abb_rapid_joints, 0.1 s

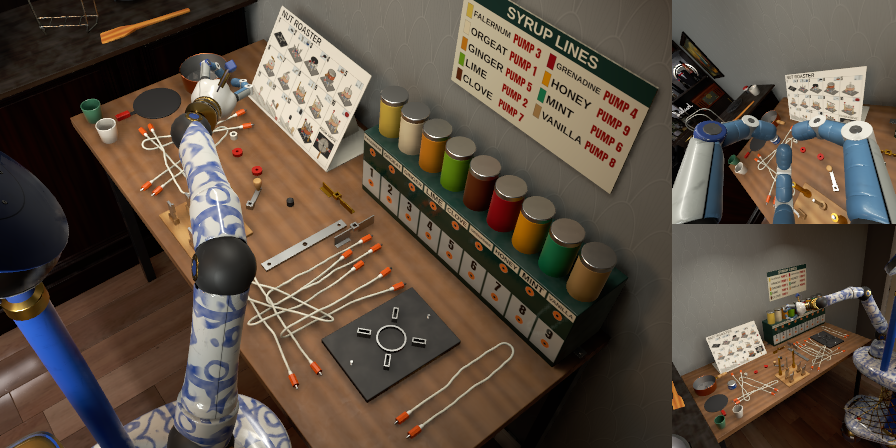R joints -22 25 51 81 90 -27 45, 475 571 447, 67 70 -26, 23 -52 -82, 20, tips 0 -18 132, 16 9 132, -16 9 132. Torso joints 513. Base. Camera -20 -502 1324, 38 53 -76, 81 -59 0
MoveAbsJ [-22.4,24.9,50.8,81.2,89.6,-27.2,44.9], vmax, fine, tool0;
g_MoveTo 20.0;
Set_thumb [0.0,-17.9,132.3];
Set_index [15.5,9.2,132.5];
Set_middle [-15.6,9.2,132.5];
Set_torso [513.3];
Set_base [0.0,0.0,0.0];

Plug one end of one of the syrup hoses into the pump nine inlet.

MoveAbsJ [-18.6,22.1,50.1,86.1,88.0,-23.3,50.0], vmax, fine, tool0;
g_MoveTo 20.2;
Set_thumb [0.0,-17.9,132.4];
Set_index [16.0,9.0,132.5];
Set_middle [-16.0,9.1,132.5];
